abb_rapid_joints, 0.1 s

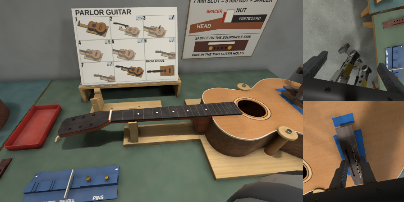R joints 64 108 -71 73 -82 95 -9, 186 -675 973, -13 6 -99, -42 -91 0, 27. L joints 148 90 -126 135 -74 105 -92, 269 328 1033, 0 -1 -100, 65 -76 0, 110. Torso joints 398. Base. Head -30 41. Camera 113 -42 1280, 65 -38 -66, -50 -87 0
T_ROB_R: MoveAbsJ [64.3,108.5,-70.9,73.4,-82.0,95.0,-9.1], vmax, fine, tool0;
T_ROB_R: g_MoveTo 27.3;
T_ROB_L: MoveAbsJ [148.5,90.0,-126.2,135.2,-73.5,105.3,-92.2], vmax, fine, tool0;
T_ROB_L: g_MoveTo 110.0;
Set_torso [398.5];
Set_base [0.0,0.0,0.0];
Set_head [-30.0,41.0];

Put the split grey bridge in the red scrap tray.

T_ROB_R: MoveAbsJ [64.1,108.5,-69.3,73.2,-82.4,96.5,-9.1], vmax, fine, tool0;
T_ROB_R: g_MoveTo 0.0;
